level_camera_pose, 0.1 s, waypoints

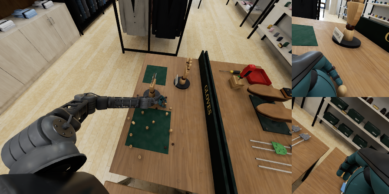R 484 398 -280, 0 100 1, 100 0 -6, 56, tips 15 11 124, 24 82 125, 6 82 125, -10 41 66. L 158 766 445, 69 71 -18, -26 0 -97, 19, tips 15 -24 124, 15 -70 125, 6 -44 72, -10 -40 66. Base. Head 53 56. Camera 1521, 0 83 56, 100 0 0
R621600180500600501600500494056t500500500i500500500m500500500r500500500 L540691361569571482474500403019t500500500i500500500m500500500r500500500 B500500500 E500500

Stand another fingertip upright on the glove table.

L539691361569571482474500403019t500501500m500500501 B500500499 E497500
